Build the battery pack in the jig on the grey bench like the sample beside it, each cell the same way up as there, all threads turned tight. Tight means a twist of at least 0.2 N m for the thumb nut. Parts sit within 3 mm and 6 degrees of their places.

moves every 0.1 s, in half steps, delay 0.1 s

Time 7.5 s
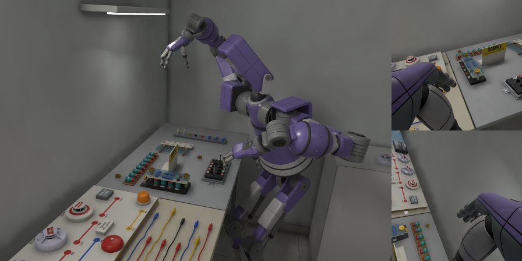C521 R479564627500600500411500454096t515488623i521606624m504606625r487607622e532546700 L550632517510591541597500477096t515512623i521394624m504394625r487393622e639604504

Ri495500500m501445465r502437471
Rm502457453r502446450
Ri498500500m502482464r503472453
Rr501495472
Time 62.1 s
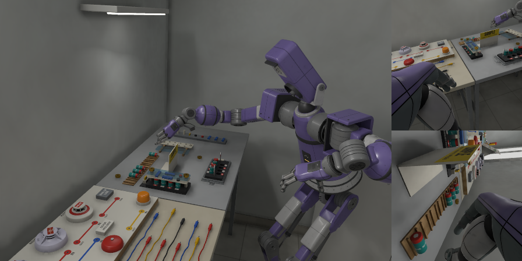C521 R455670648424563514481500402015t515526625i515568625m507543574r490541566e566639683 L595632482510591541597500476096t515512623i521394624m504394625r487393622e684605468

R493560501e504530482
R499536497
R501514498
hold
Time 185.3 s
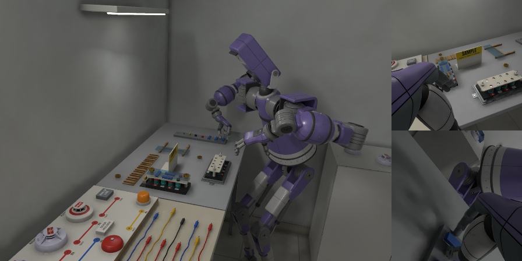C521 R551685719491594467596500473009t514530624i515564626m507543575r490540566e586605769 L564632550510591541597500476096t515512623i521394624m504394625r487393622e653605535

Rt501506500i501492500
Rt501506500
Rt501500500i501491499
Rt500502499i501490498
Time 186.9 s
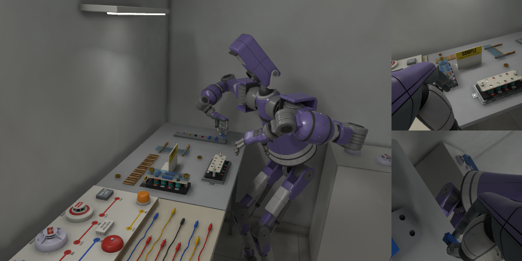C521 R547671699520593468598482508002t515534625i516558627m507544567r490541559e557608768 L564632550510591541597500476096t515512623i521394624m504394625r487393622e653606535

R476474373502440486500t501512496m500501498e292508362
R476478373501440492500i502488496m500500498r500501498e325510333
R476482368500438500500m500500498e359508316
R481486362494434504500m500500498e393504300
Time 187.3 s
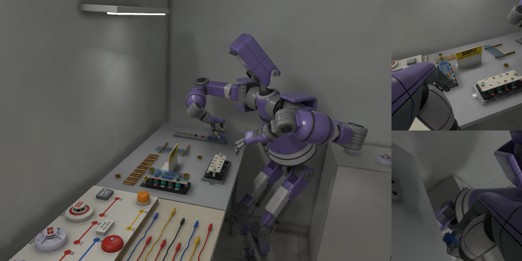C521 R543665673540590484583472549002t515534625i516558626m507545564r490543557e514611740 L564632550510591541597500476096t515512623i521394624m504394625r487393622e653605535

R480490359489432510500e426498293
R482496360483432512500e460494302
R483506367476436515500e488494328
R484516381472442514500e506498360
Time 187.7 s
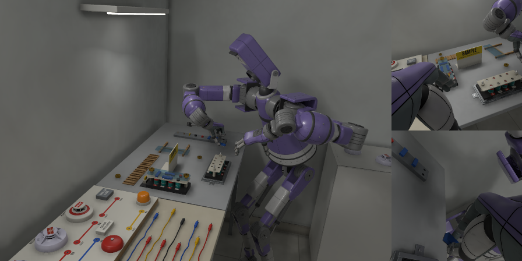C521 R539664644538592496551482584002t515534624i516558626m507545563r490543556e497611697 L564632550510591541597500476096t515512623i521394624m504394625r487393622e653605535

R486530410475454511500
R489538447483472508500
R494534475489486506500
R497524492
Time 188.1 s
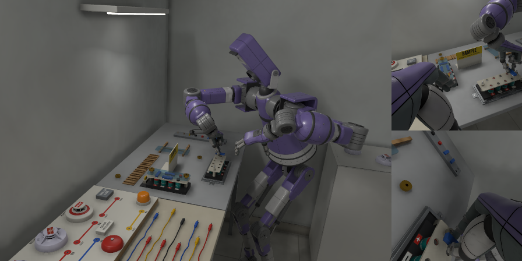C521 R537670627534594493524499597002t515534624i516558626m507545563r490543556e499613674 L564632550510591541597500476096t515512623i521394624m504394625r487393622e653605535

Rt502511497i502489496r500500499
R499504502t501507499i501492498m500500501r499500500
Rt501506499i501493498m500499502r500499502
Rt501508498m500499503r500499503
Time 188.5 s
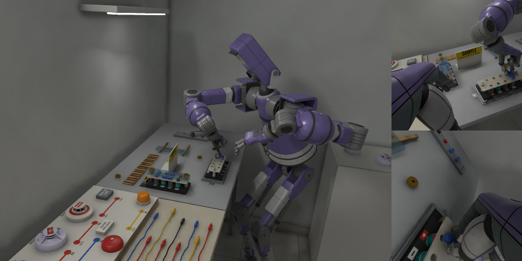C521 R537672626533594492524500597003t515534625i516558626m507545563r490543556e499614674 L564632550510591541597500476096t515512623i521394624m504394625r487393622e653605535

R499500502501500498500i501493498m500499503
R499502502503502497500r500500502
R499502502506502496500
R499502502
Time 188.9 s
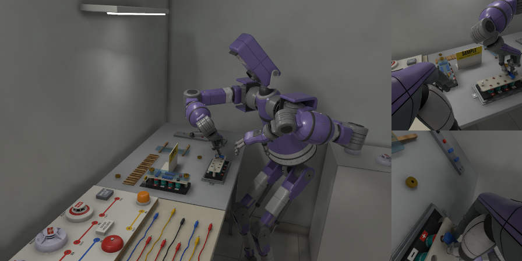C521 R537672627534594493525498597002t515534625i516559627m507544567r490542559e499614674 L564632550510591541597500476096t515512623i521394624m504394625r487393622e653605535

hold
R500504500
R500504500
R500504500
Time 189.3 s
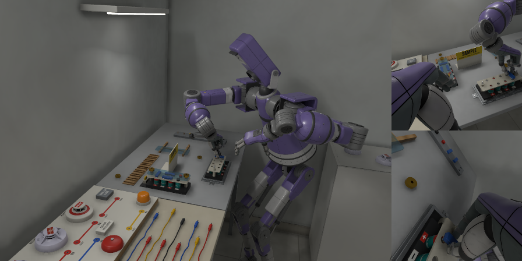C521 R537673627535594494525497597002t515534625i516559627m507544567r490542560e499615673 L564632550510591541597500476096t515512623i521394624m504394625r487393622e653605535

R500504500
R500506500
R500506500
R500504500
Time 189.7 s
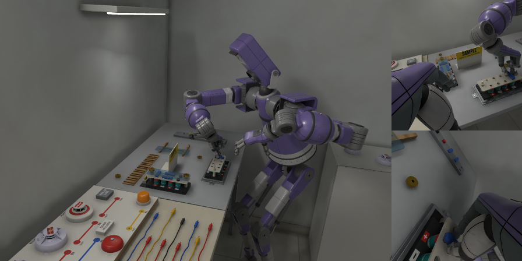C521 R537674627535593494525497597002t515534625i516559627m507544567r490542560e500616673 L564632550510591541597500476096t515512623i521394624m504394625r487393622e653605535

R500504500
hold
R500500500i501491497m500500501r500499500
Rt502508498
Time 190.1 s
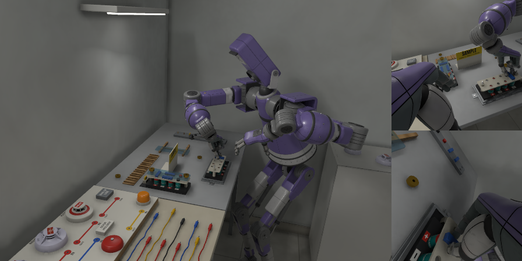C521 R537674627535593494525497597002t515534625i516559627m507544567r490542560e500616673 L564632550510591541597500476096t515512623i521394624m504394625r487393622e653605535

Rm500501500r500500499
Rm500501499
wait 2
Rt501507498i501493498
Rt500502499i500497499
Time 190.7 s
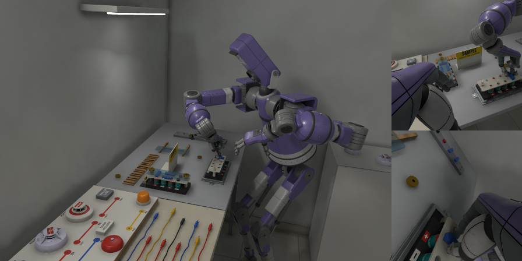C521 R537674627535594494525497597002t515534625i516558626m507545567r490542559e500616673 L564632550510591541597500476096t515512623i521394624m504394625r487393622e653605535

Rt500499500i500501500
Rt500499500i500501500
Rt500498500i500502500
Rt500497500i499502500
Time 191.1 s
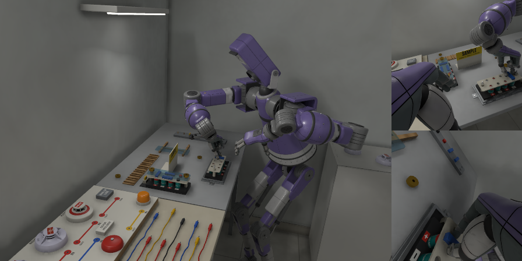C521 R537674627535594494525497597005t515533625i515560627m507545567r490542559e500616673 L564632550510591541597500476096t515512623i521394624m504394625r487393622e653605535

Rt500495500i499506499m500500501r500500501
Rt501495500i500505499m500500502r500499504
Rt501495499i500503499r500499505
Rt501497500i500501500m499500502r500499505
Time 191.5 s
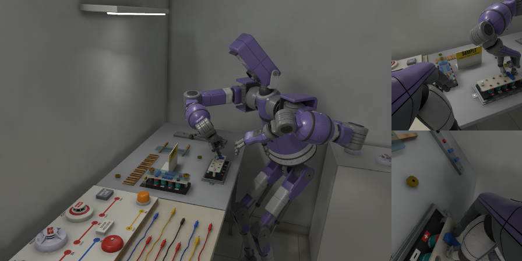C521 R537674627535594494525497597011t515528625i515564625m507545568r490541561e500616673 L564632550510591541597500476096t515512623i521394624m504394625r487393622e653605535

R500498500m499500502
R500488500t500502500i500499500m500499506r500499502
R501474503t500507499i500495499m500499504r501500500
R502462521502508501500t500512497i501490497m500500499r500500497
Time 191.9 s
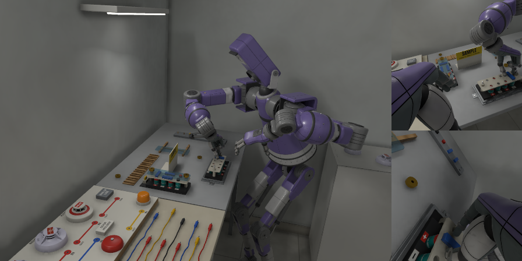C521 R537672627535594494524497597012t515527624i515564625m506544572r490540565e500616673 L564632550510591541597500476096t515512623i521394624m504394625r487393622e653605535

R503456543503520503500t500501500i500499500m500500501r500500501
R502458578503538508500i500504501e486472603
R505468610504554511500i499506502m500500502e493470646
R509478631506564511500t500498501m500500501e511472674
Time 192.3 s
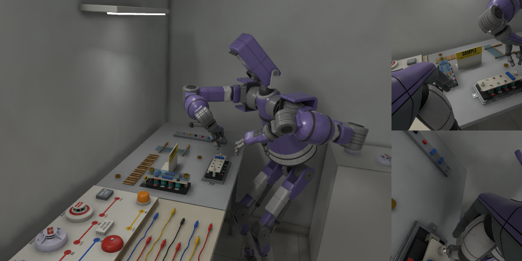C521 R537664639529595489543497590007t515531624i516562625m506544574r490540566e497611685 L564632550510591541597500476096t515512623i521394624m504394625r487393622e653605535

R509486640508568510500
R508494642511568509500
R508502638514566508500
R508508638515568507500
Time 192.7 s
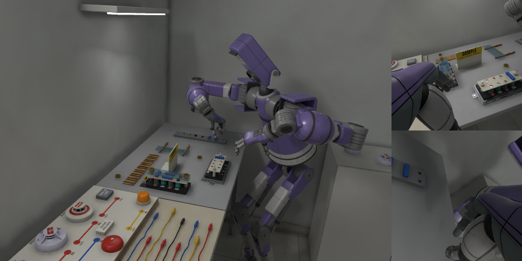C521 R537661668514598484581499559009t515530625i515564626m507544574r490540566e504607725 L564632550510591541597500476096t515512623i521394624m504394625r487393622e653605535

R509512636515568505500
R508520638516568503500
R508526633516566503500
R506538628517562501500e667504569 Le501500498
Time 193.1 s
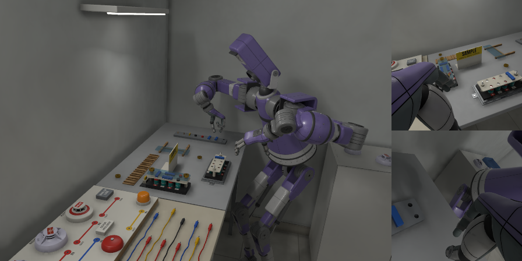C521 R538665697503599489599498512009t515530625i515564626m507544574r490540566e535608759 L564632550510591541597500476096t515512623i521394624m504394625r487393622e653605535

R506548617515558500500e642504540
R504556589512544499500
R503556556509526500500
R499542526
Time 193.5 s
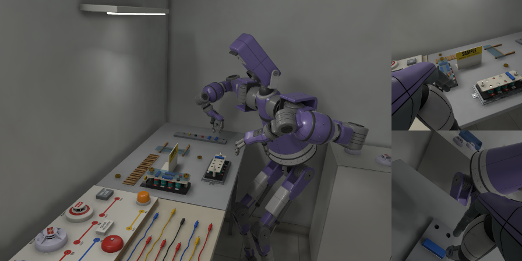C521 R539675718501600497597498475009t515530625i515564626m507544574r490540566e564609769 L565632550510591541597500476096t515512623i521394624m504394625r487393622e653605535

R499526508
R500514500
R500506500500500500500
hold
